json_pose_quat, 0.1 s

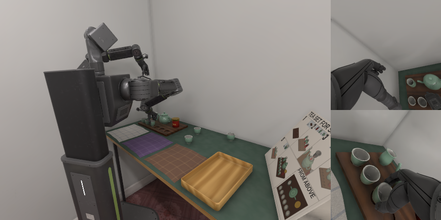R 533 -53 49, 0 -1 -100, 99 -16 0, 40, tips 12 11 104, 20 64 105, 5 64 105, -9 35 47, -18 35 42. L 568 -17 439, 0 0 -100, -100 0 0, 81, tips 13 10 103, 18 -89 104, 3 -90 105, -11 -90 102, -24 -88 86. Base. Camera -581 -550 483, 91 31 -27, 30 -95 -6
{"right": {"position": [0.533, -0.053, 0.049], "rotation": [0.003, 0.761, 0.649, -0.001], "gripper": 0.040, "thumb": [0.012, 0.011, 0.104], "index": [0.020, 0.064, 0.105], "middle": [0.005, 0.064, 0.105], "ring": [-0.009, 0.035, 0.047], "little": [-0.018, 0.035, 0.042]}, "left": {"position": [0.568, -0.017, 0.439], "rotation": [0.000, 0.707, -0.707, -0.001], "gripper": 0.081, "thumb": [0.013, 0.010, 0.103], "index": [0.018, -0.089, 0.104], "middle": [0.003, -0.090, 0.105], "ring": [-0.011, -0.090, 0.102], "little": [-0.024, -0.088, 0.086]}, "base": [0.000, 0.000, 0.000]}

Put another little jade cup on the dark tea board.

{"right": {"position": [0.533, -0.053, 0.047], "gripper": 0.026, "thumb": [0.013, 0.022, 0.103], "index": [0.020, 0.059, 0.104], "middle": [0.005, 0.057, 0.104], "ring": [-0.009, 0.036, 0.047]}}
